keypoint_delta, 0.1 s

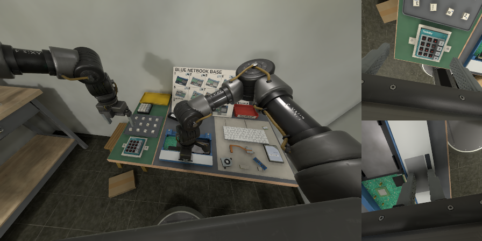R 26 572 275, 0 100 0, -13 0 -99, 22. L -291 442 388, 0 100 0, 99 0 -13, 110. Base. Camera 608, 0 74 67, 100 0 0

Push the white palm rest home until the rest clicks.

R500496500500500505499500496 L500500502499500499499500499 B500500500
